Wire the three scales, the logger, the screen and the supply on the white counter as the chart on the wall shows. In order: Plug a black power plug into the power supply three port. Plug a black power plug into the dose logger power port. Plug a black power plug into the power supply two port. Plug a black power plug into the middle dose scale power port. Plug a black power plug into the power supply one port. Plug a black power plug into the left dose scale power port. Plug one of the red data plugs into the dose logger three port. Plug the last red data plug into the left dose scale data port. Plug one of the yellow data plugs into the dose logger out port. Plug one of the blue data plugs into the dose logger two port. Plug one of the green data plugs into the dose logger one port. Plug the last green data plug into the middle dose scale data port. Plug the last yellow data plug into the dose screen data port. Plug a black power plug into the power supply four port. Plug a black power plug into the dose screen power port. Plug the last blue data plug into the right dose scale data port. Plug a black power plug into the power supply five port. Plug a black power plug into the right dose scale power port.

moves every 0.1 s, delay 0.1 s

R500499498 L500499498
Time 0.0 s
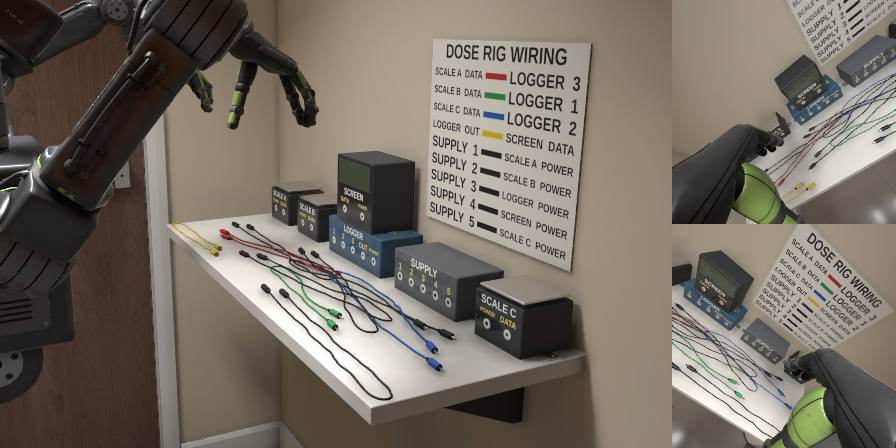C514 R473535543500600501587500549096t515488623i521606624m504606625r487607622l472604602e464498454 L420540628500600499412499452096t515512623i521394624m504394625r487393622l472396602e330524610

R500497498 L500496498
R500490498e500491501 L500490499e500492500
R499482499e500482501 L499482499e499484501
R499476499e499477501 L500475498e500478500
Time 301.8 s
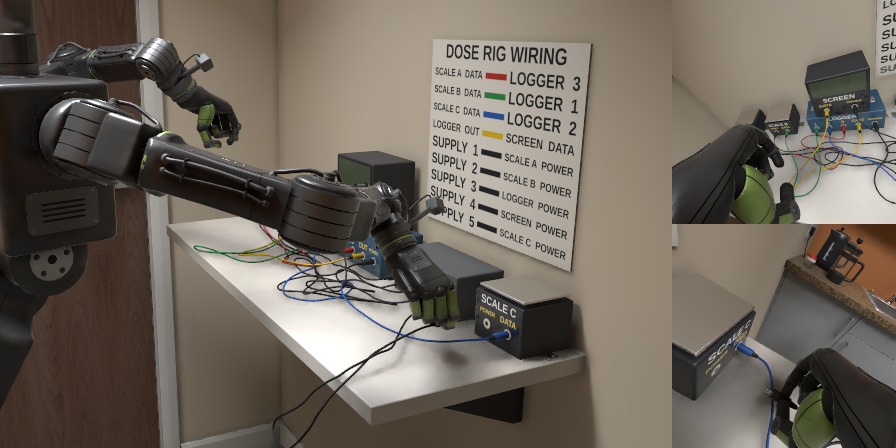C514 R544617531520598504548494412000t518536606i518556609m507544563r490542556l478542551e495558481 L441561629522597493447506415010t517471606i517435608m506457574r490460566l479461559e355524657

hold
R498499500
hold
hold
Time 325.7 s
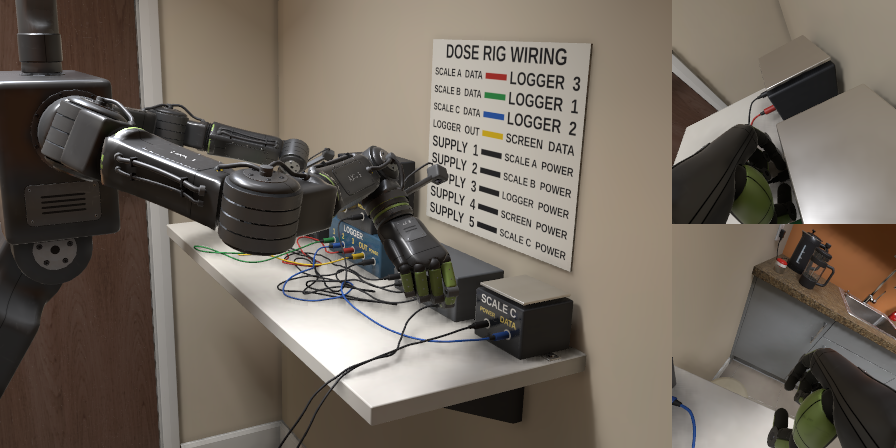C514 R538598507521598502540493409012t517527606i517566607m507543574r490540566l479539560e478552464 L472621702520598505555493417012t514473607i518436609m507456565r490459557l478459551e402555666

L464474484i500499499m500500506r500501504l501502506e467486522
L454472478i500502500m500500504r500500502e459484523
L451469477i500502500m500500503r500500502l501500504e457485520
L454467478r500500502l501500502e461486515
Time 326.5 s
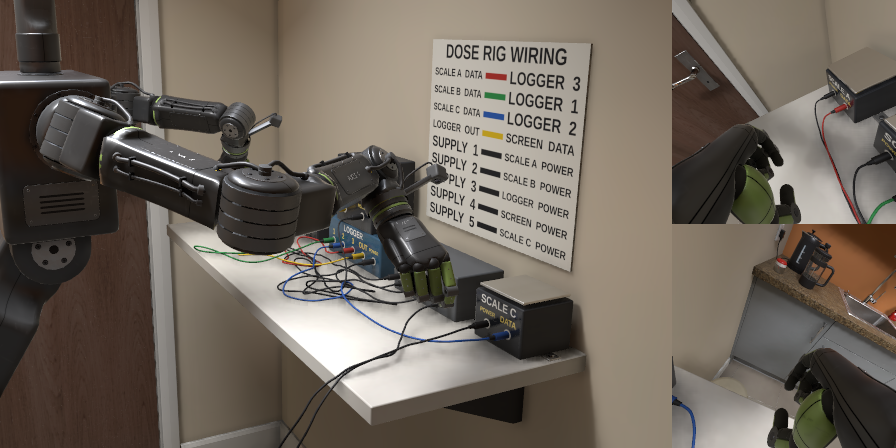C514 R538598508521598501541493409012t517527606i517566607m507543574r490540566l479539560e478552464 L442598687521598506555493416013t517473606i517433607m507457574r490459565l479461560e373545680

L499499500
hold
hold
hold
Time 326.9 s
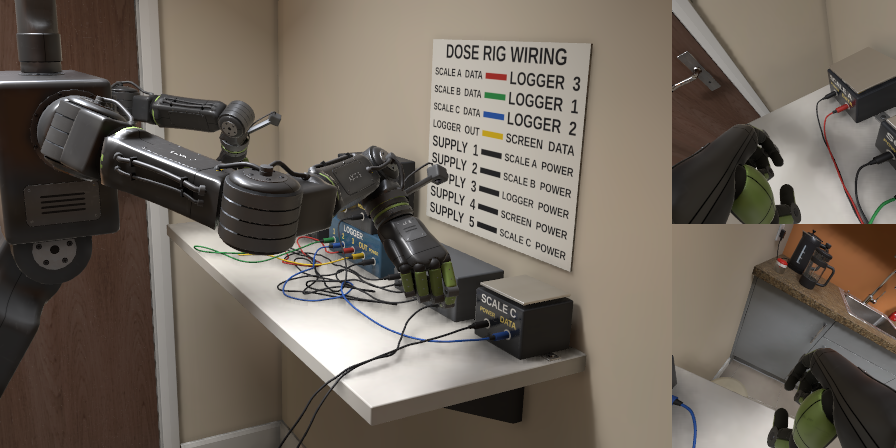C514 R538598508521598501541493409012t517527606i517566607m507543574r490540566l479539560e478553464 L442598686520598505555493417013t517473606i517433607m507457574r490459566l478461560e373544680

hold
hold
hold
hold
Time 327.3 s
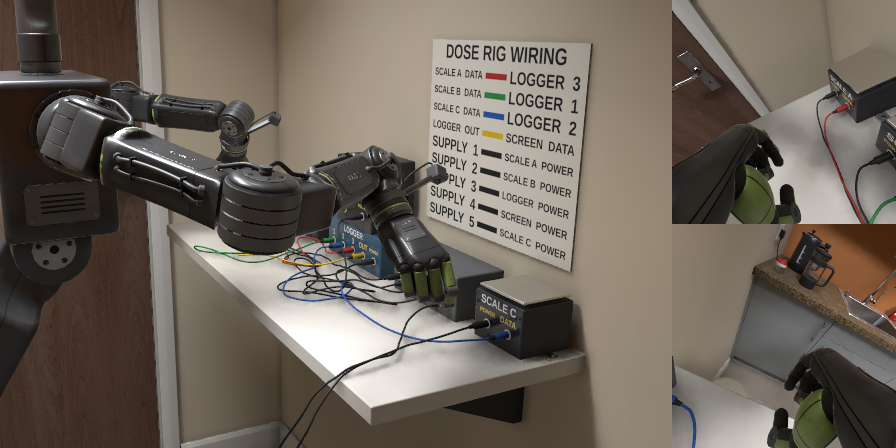C514 R538598508521598501541493409012t517527606i517566607m507543574r490540566l479539560e478553464 L442598686520598505555493417013t517473606i517433607m507457574r490459566l479461560e373544680

hold
hold
hold
hold
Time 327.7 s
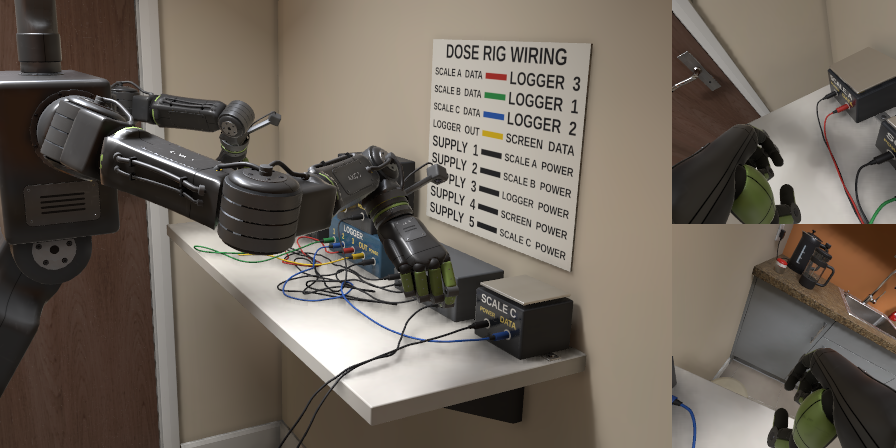C514 R538598508521598501541493409012t517527606i517566607m507543574r490540566l479539560e478553464 L442598686520598505555493417013t517473606i517433607m507457574r490459566l479461560e373544680

done
